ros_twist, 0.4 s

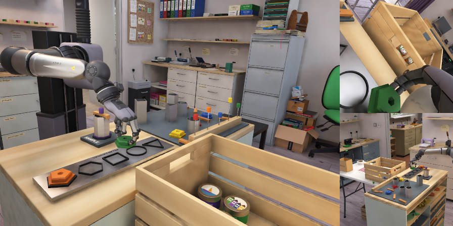R 513 -453 73, 0 0 -100, 96 -29 0, 38, tips 12 13 104, 19 64 105, 5 64 105, -8 36 47. Base. Camera 810 -1016 340, -28 92 -28, 95 30 5

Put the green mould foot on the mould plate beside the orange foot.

twist: {linear: {x: -0.084, y: -0.154, z: -0.032}, angular: {x: 0.01, y: -0.01, z: -0.22}}
gripper: {position: 0.023}
thumb: {thumb_x: 0.000, thumb_y: 0.000, thumb_z: 0.000}
index: {index_x: 0.000, index_y: 0.000, index_z: 0.000}
middle: {middle_x: 0.000, middle_y: 0.000, middle_z: 0.000}
ring: {ring_x: 0.000, ring_y: 0.000, ring_z: 0.000}
cmd_vel: {linear: {x: 0.000, y: 0.000}, angular: {z: 0.000}}
